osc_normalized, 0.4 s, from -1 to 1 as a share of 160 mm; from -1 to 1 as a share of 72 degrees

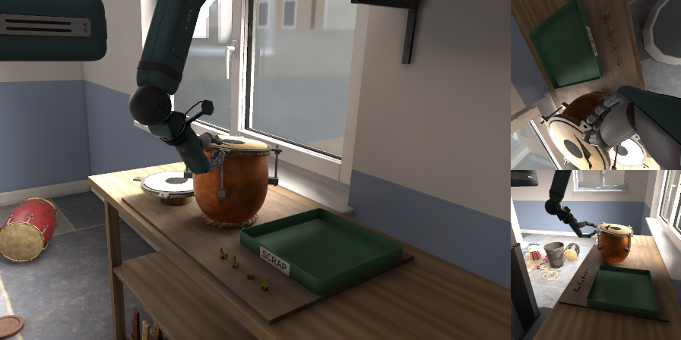R 449 164 1020, 87 49 -7, 0 -14 -99, 13, tips 15 28 125, 22 56 125, 4 55 126. Camera -34 -671 1274, 55 78 -30, 82 -57 4

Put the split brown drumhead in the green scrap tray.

[0.051, 0.031, 0.053, 0.000, 0.000, 0.000, 0.78, 0.000, 0.000, 0.000, -0.017, 0.023, 0.012, -0.004, 0.008, -0.004]
